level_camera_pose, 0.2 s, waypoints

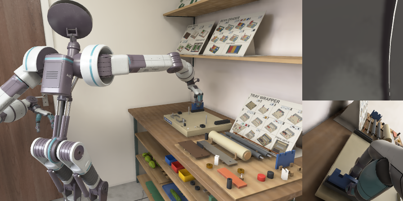R 380 469 1739, 3 100 -1, 35 -2 -94, 3, tips 22 45 153, 29 67 155, 6 68 154. L -773 553 1470, 17 89 -43, -98 19 2, 93, tips 21 -1 153, 30 -115 154, 6 -115 154. Base. Camera 1397, -1 24 97, 100 2 0
R595617685503600499535498406003t500500500i500500500m500500500 L307638618517589457402519502093t500500500i500500500m500500500 B500500500

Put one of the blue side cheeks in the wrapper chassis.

R595618685503600499535498406006t500499500i499502500m500502500
